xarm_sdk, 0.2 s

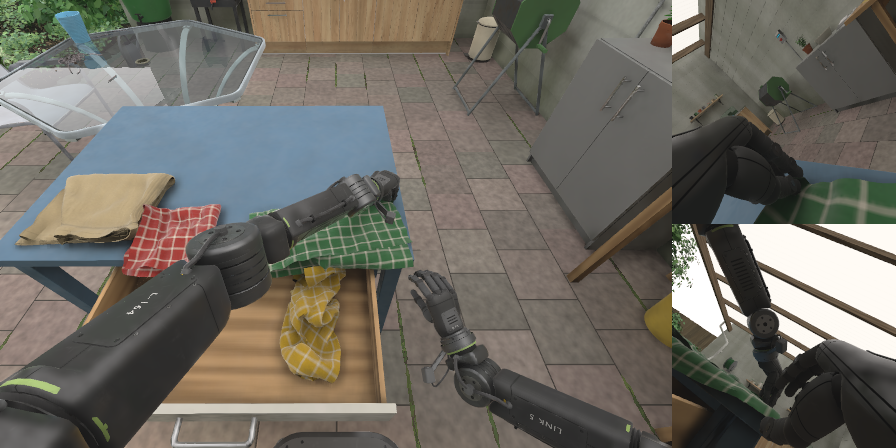R 433 -169 794, 85 37 -38, 35 15 92, 30, tips 13 18 104, 17 61 105, 3 61 105, -10 60 103, -23 63 92. L 680 -144 818, 33 -24 -91, -73 55 -41, 0, tips 12 -33 105, 21 -40 105, 3 -41 106, -10 -39 102, -23 -40 92. Base. Head 0 50. Camera 130 -2 1363, 64 0 -77, 0 -100 0
right.set_servo_cartesian([433.0, -169.2, 793.9, 112.5, 0.0, 113.6])
right.set_gripper_position(319)
right.move_thumb(12.9, 18.3, 104.3)
right.move_index(17.4, 60.9, 105.3)
right.move_middle(3.4, 61.3, 105.1)
right.move_ring(-10.2, 60.2, 102.6)
right.move_little(-23.0, 62.5, 92.1)
left.set_servo_cartesian([680.0, -144.3, 818.1, -155.9, 0.0, -126.8])
left.set_gripper_position(0)
left.move_thumb(12.5, -32.9, 105.2)
left.move_index(21.2, -40.5, 105.1)
left.move_middle(3.3, -41.1, 106.1)
left.move_ring(-10.2, -38.6, 101.7)
left.move_little(-22.7, -40.0, 91.6)
base.move(0.0, 0.0, 0.0)
head.move(0.0, 49.9)

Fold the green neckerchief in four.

right.set_servo_cartesian([447.1, -172.4, 792.5, 110.9, 0.0, 111.6])
right.set_gripper_position(259)
right.move_thumb(12.9, 23.3, 103.3)
right.move_index(17.4, 56.9, 104.3)
right.move_middle(3.4, 59.3, 104.1)
right.move_ring(-10.2, 60.0, 102.6)
right.move_little(-22.9, 61.7, 92.1)
left.set_servo_cartesian([680.1, -144.3, 818.1, -155.9, 0.0, -126.8])
left.move_thumb(13.8, -50.4, 98.4)
left.move_index(16.6, -31.1, 100.7)
left.move_middle(3.8, -35.5, 103.2)
left.move_ring(-10.1, -38.4, 101.7)
left.move_little(-22.7, -39.9, 91.6)
head.move(-0.2, 49.9)
